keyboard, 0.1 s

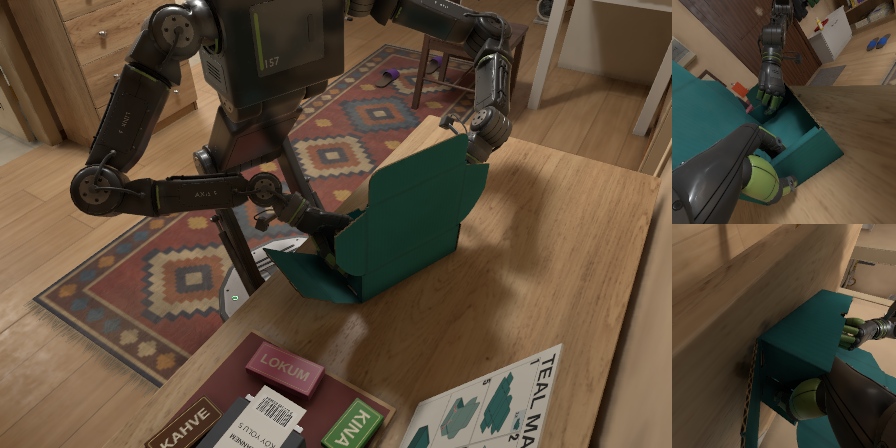R 4 715 669, 41 47 -78, 79 24 56, 0, tips 16 41 123, 19 54 125, 8 51 124, -10 43 56, -22 42 51. L 180 708 811, -11 98 -14, 83 17 54, 12, tips 15 -30 125, 24 -56 125, 6 -57 125, -10 -41 57, -22 -39 60. Base. Camera 752, -2 67 75, 100 3 0

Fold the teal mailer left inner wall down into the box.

R> w1 L> f1 x12 thumb 0 -1 0 ring 0 0 2
